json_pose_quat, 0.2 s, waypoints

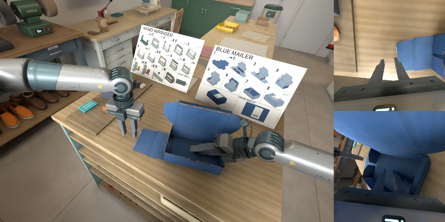R 567 -66 27, 20 71 -68, 16 -71 -69, 24. L 575 218 31, -1 -1 -100, -2 -100 1, 36. Base. Camera 188 3 576, 71 12 -69, 22 -97 6
{"right": {"position": [0.567, -0.066, 0.027], "rotation": [0.381, -0.916, -0.034, -0.122], "gripper": 0.024}, "left": {"position": [0.575, 0.218, 0.031], "rotation": [0.006, 1.000, -0.011, -0.003], "gripper": 0.036}, "base": [0.000, 0.000, 0.000]}

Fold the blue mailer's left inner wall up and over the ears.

{"right": {"position": [0.567, -0.066, 0.016], "rotation": [0.378, -0.917, -0.033, -0.119], "gripper": 0.026}, "left": {"position": [0.576, 0.220, 0.027], "rotation": [0.002, 1.000, -0.016, 0.000]}}
